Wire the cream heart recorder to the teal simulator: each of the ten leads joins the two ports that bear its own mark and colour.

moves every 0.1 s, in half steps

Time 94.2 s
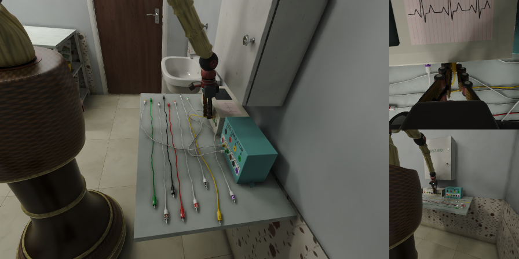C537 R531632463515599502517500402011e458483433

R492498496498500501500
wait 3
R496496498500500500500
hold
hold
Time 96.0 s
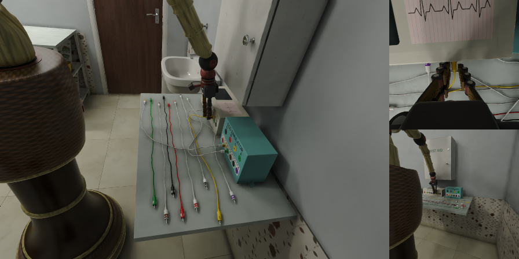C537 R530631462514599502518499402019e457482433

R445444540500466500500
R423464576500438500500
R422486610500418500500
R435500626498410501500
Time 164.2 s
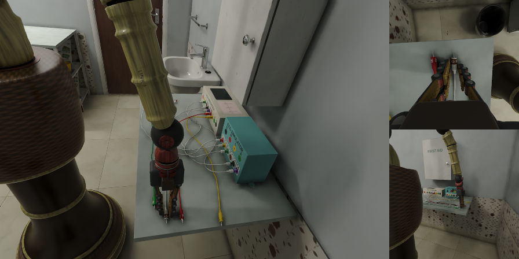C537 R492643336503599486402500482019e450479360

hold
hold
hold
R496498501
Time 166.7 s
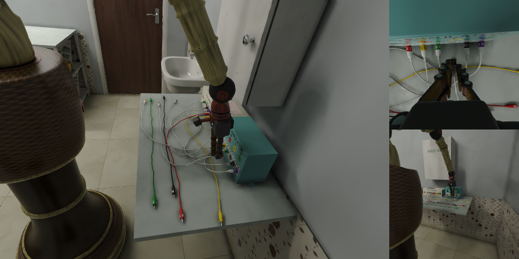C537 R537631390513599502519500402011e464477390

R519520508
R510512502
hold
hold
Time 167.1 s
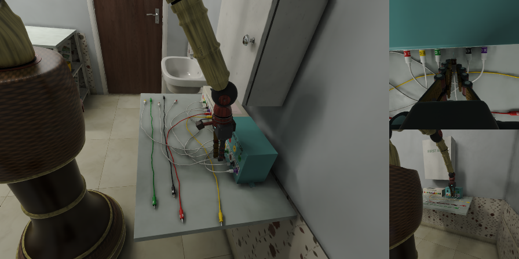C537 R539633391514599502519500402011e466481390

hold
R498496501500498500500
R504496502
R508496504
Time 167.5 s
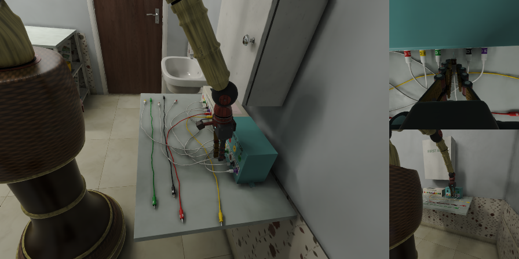C537 R540633391513599503520500402011e466481390

R511496504
R510494502
R510494502
R507494502
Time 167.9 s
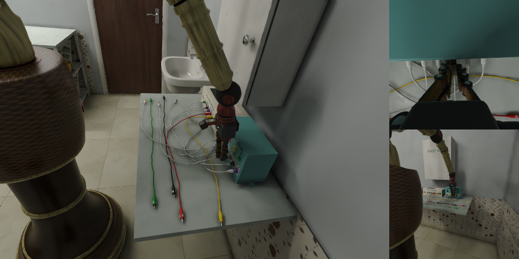C537 R542633391513599503520500402011e467482391

R510494502
R513492503
R515492503500500497500
R517490502501500494500
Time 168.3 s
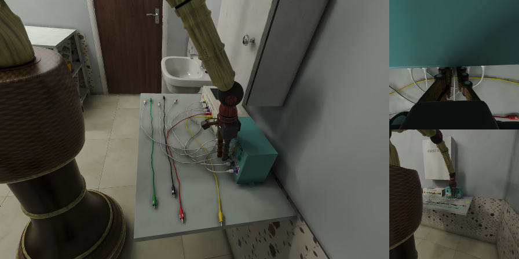C537 R544633392513599503520500402011e467484391

R514488501
R517486502499500493500
R521482501
R523482502
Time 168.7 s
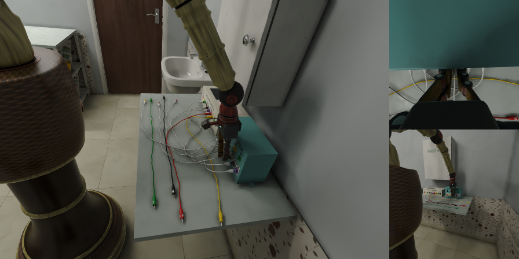C537 R544633392513599502520500402011e467484391

hold
hold
hold
R518484500501500492500
R521484501
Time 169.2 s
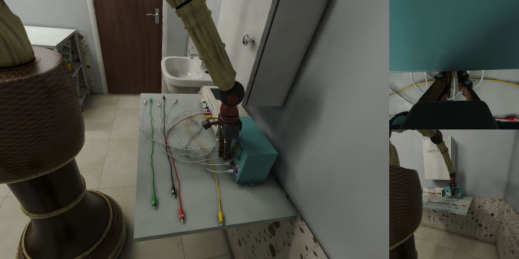C537 R545633392514599503520500402011e468484391

R520482502
R523482502
hold
R523482502500500490500
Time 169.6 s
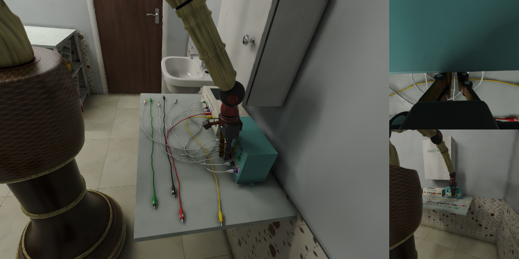C537 R545633392513599503520500402011e468485391

hold
hold
R506490501500500497500
R494496499500500500500
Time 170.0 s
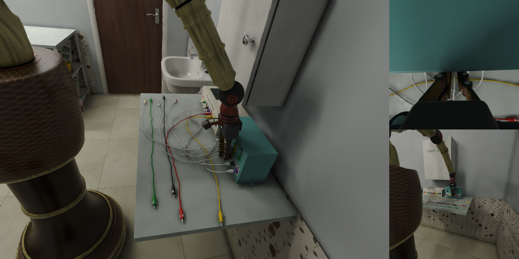C537 R545633392514599502521499402011e468484391

R490498500
hold
hold
R492498499500500503510
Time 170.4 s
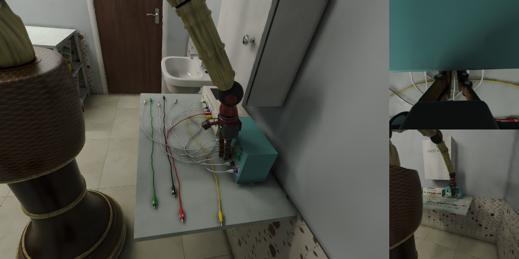C537 R545633392515599502520499402011e467483391

R492498499500500503508
hold
hold
hold
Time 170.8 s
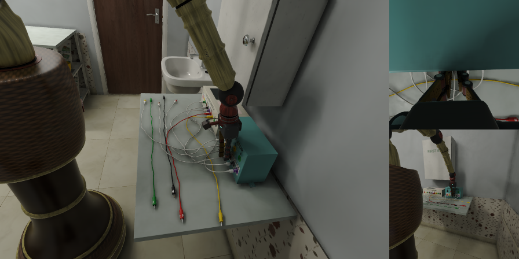C537 R545633392514599502520499402011e467483391

hold
hold
hold
R487472497500502500500
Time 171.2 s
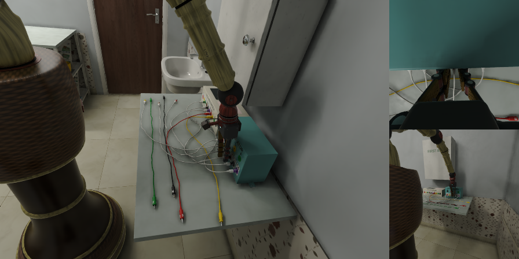C537 R544633392513599502520500402019e467484391

R476448486500508500515
R456442453500536500500
R435460417500564500500
R424484391501584502500
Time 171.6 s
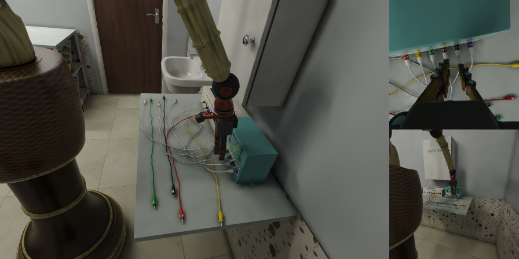C537 R536625383514599499498499400025e463473387

R425494386500592500500
R424506384500596503500
R422510385498596501500
R424510384498594501500
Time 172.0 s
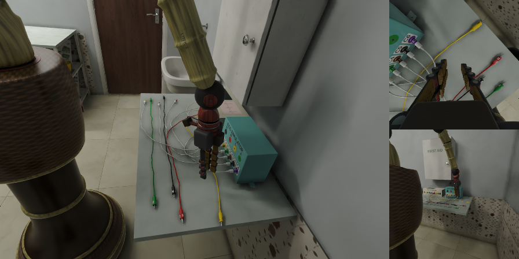C537 R524625363511599493445500416034e458469376

R423510387498592501500
R432508398498582501500
R442508416498570501500
R458504439498550501500
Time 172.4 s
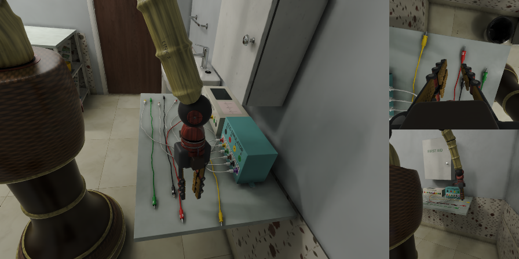C537 R508628340504599487406500467034e454469365

R472502459497534500500
R484500480497518500500
R492498494
hold
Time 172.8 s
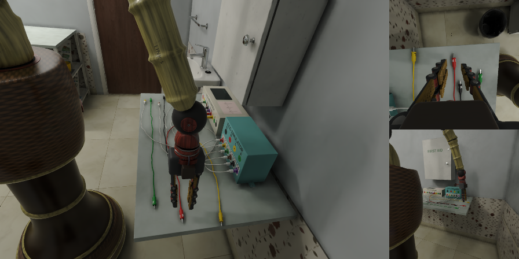C537 R505629335502599486402500483034e452470362

R497496500500500500500
hold
hold
R498496501
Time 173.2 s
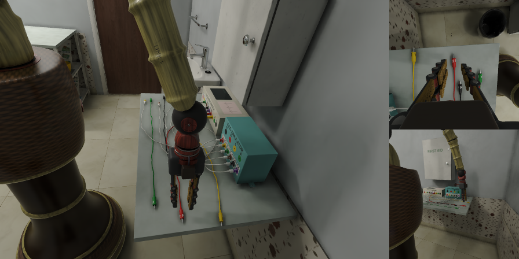C537 R505629335502599486402500483034e452470362

R500504503500500500485
R498520507500498500500
R496538508
R496546511
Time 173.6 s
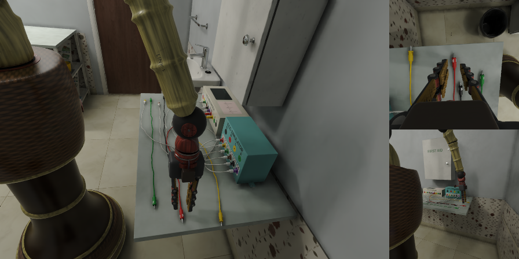C537 R505634336502599486402499482026e454473362

R496544508
R497536505
R497528503
R497518503
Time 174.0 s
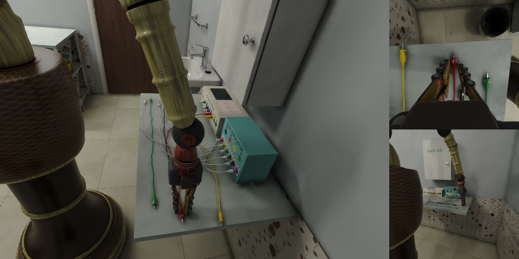C537 R505642337502599486402499482019e456480362

R496510501
hold
R497500500500498500482
hold
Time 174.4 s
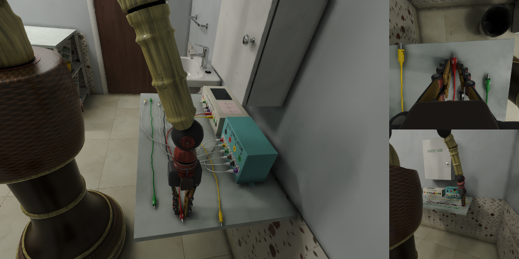C537 R505643337502599486402500481019e456482362

hold
hold
hold
hold
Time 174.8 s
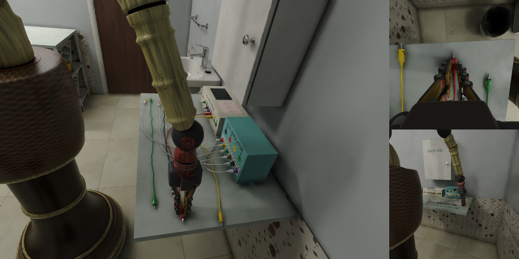C537 R505643337502599487402500481011e456482362

hold
hold
hold
hold
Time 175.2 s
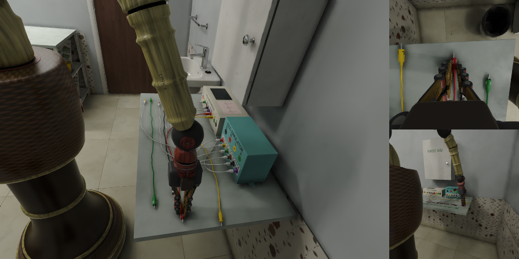C537 R505643337502599486402500481011e456482362

R495470507
R495440517500496500500
R508406535499484498500
R515392553500470500500
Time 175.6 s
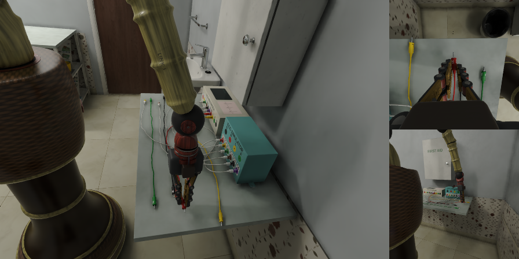C537 R505631341504599486403500474011e454473365

R528388573500452500500
R536398589501438502500
R545422606500424503500
R552446618501414502500
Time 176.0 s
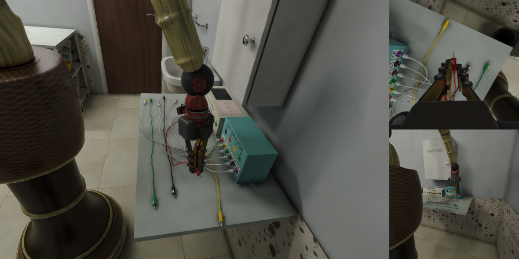C537 R513613359509599488424499435011e450458376

R552474628501408502500
R555490631503406500500
R555498631502406499500
R553500625502408499500
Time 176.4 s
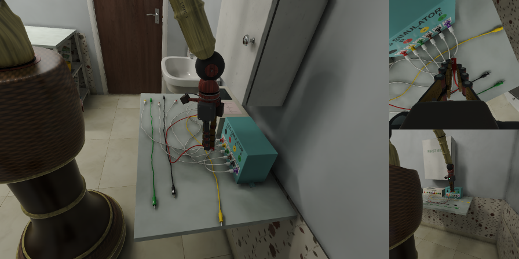C537 R525612385513599496478499402011e454457388

R547504609502422499500
R542508587502438499500
R535516559502458499500
R530522537503476497500
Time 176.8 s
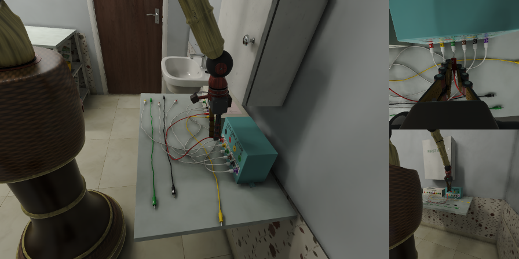C537 R533615400513599501517499401011e458463396

R525526518502488499500
R520522509502496499500
R511514504
hold
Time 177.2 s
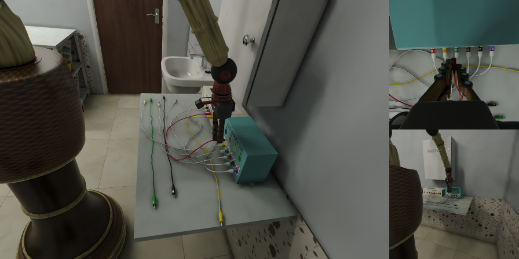C537 R537619402513599502519500402011e461469397

R498496501
hold
hold
R500496500
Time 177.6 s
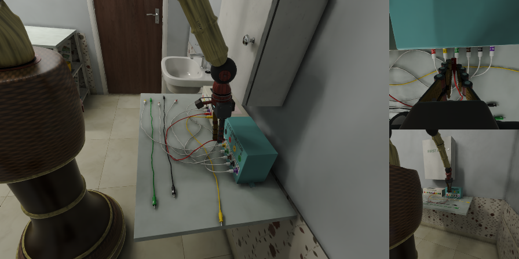C537 R537619402513599503519500402011e461469397

R504496502500498500500
R507496502
R510496502500498500500
R510496502
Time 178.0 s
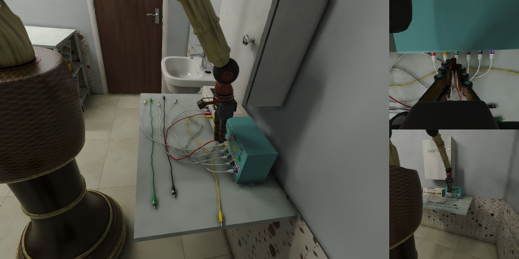C537 R539619402513599503521500402011e462470397

R510494502
R508494504
R510492502500500497500
R513494503
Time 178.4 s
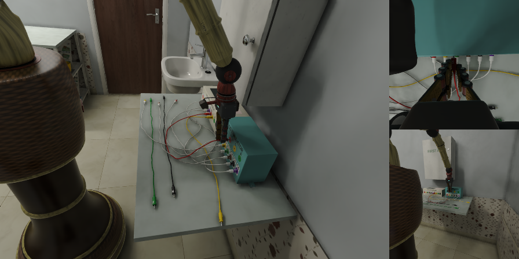C537 R540619403513599503521500402011e463471397

R514492504
R515490503
R515488503501500494500
R518486503
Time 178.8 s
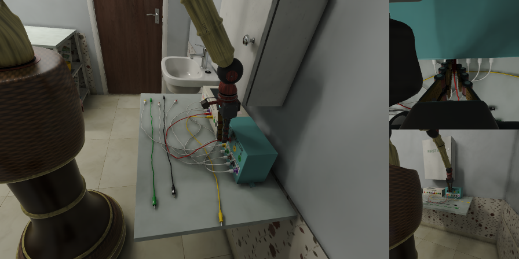C537 R542619403513599503521500402011e463472397

R521484504501500492500
R523482502
hold
R514484501
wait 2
R503492500500500497500
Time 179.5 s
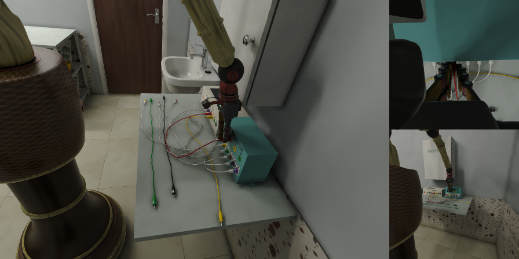C537 R543619403513599503521500402011e463472397

R494496499500500500500
R492498499
hold
hold
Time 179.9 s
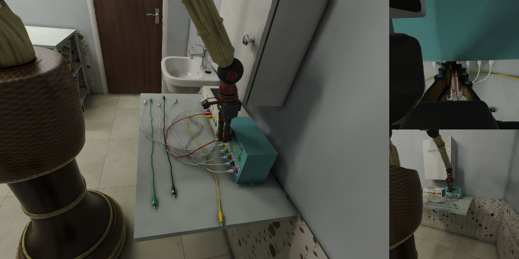C537 R543619403514599503521500402011e463471397

R493498501500500503510
R493498501500500503508
hold
hold
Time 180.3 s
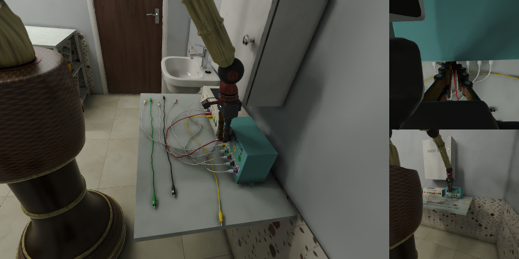C537 R542619403513599503521500402013e463471397

hold
hold
hold
hold
R487472497500502500500
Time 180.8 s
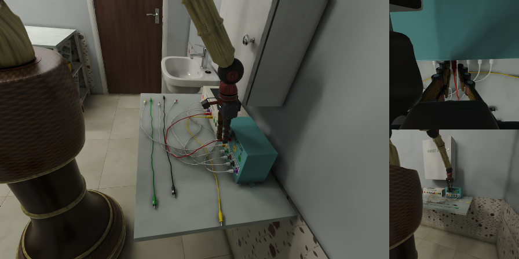C537 R542619403513599503521500402019e463472397

R474450487500508500515
R449444459499536498500
R423466428500568500500
R411494410500588500500
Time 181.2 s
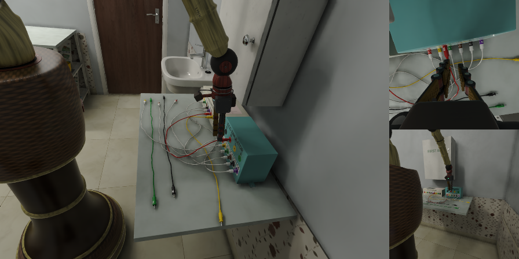C537 R533611396514599500498500400022e457461394

R410516406498594501500
R409538404500596503500
R413546406498594501500
R411550407498592501500e499524457
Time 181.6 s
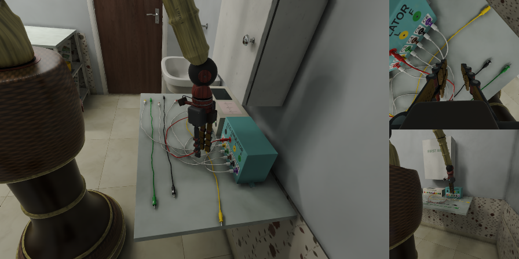C537 R516617377511599492437500422034e453459386

R412546411498590501500e500524459
R422540419498580501500
R433536433498568501500
R454524453497550500500
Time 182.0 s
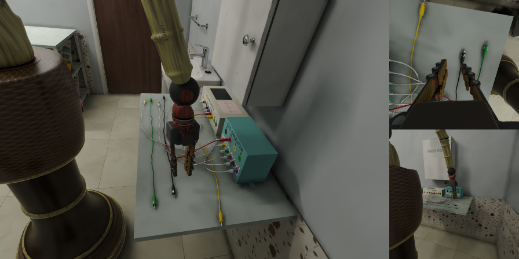C537 R501626361504599488406500467034e452463377

R466516468497534500500
R482506484497518500500
hold
R498496501500500500500
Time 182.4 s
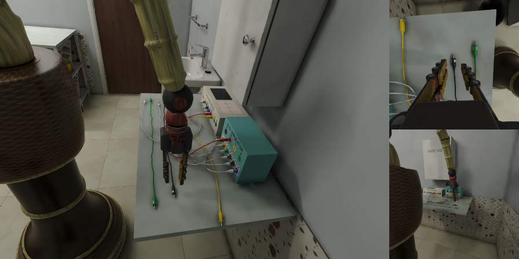C537 R496629356502599486402500483034e451465375

hold
hold
hold
R497512503500500500485
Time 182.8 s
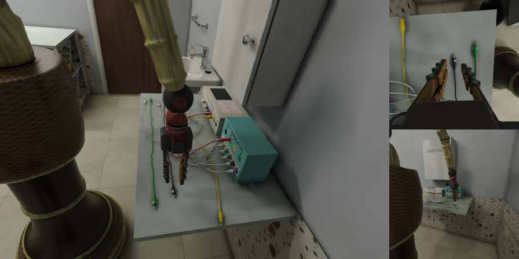C537 R496629356502599486402500482034e451465375

R496530508
R496546511
R498546510
R498540507
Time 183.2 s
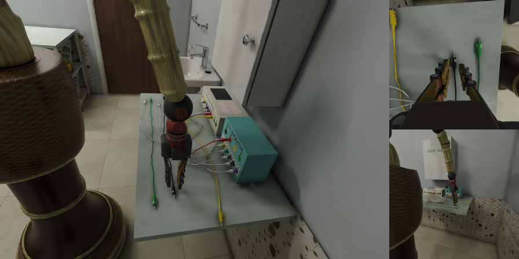C537 R496637358502599486402499482023e454472375

R495532504
R496522501
R497514500
R498506501
